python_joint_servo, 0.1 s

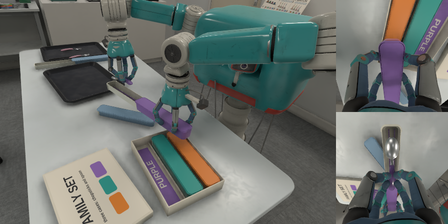R joints 88 67 -65 106 103 -88 -76, 466 -225 142, 0 14 -99, -71 70 10, 13, tips 0 -12 121, 13 0 122, 0 15 122, -14 0 122. L joints 110 29 -92 85 -71 76 119, 467 16 92, -1 0 -100, 71 71 -1, 56, tips 0 34 122, 35 0 122, 0 -35 123, -35 0 122. Torso joints 298. Base. Camera 825 326 455, -60 -56 -57, -71 70 6
right.servo_j([1.528, 1.161, -1.140, 1.847, 1.801, -1.534, -1.325])
right.gripper.move(0.013)
right.move_thumb(0.000, -0.012, 0.121)
right.move_index(0.013, 0.000, 0.122)
right.move_middle(0.000, 0.015, 0.122)
right.move_ring(-0.014, 0.000, 0.122)
left.servo_j([1.919, 0.513, -1.610, 1.490, -1.237, 1.319, 2.081])
left.gripper.move(0.056)
left.move_thumb(0.000, 0.034, 0.122)
left.move_index(0.035, 0.000, 0.122)
left.move_middle(0.000, -0.035, 0.123)
left.move_ring(-0.035, 0.000, 0.122)
torso.move(0.298)
base.move(0.000, 0.000, 0.000)

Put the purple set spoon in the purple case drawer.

right.servo_j([1.509, 1.151, -1.148, 1.854, 1.778, -1.512, -1.318])
right.gripper.move(0.000)
right.move_thumb(0.000, -0.007, 0.119)
right.move_index(0.004, 0.000, 0.117)
right.move_middle(0.000, 0.005, 0.117)
right.move_ring(-0.005, 0.000, 0.117)
left.servo_j([1.918, 0.516, -1.609, 1.492, -1.237, 1.317, 2.081])
left.gripper.move(0.041)
left.move_thumb(0.000, 0.009, 0.111)
left.move_index(-0.002, 0.002, 0.104)
left.move_middle(0.001, 0.002, 0.105)
left.move_ring(0.003, 0.002, 0.103)
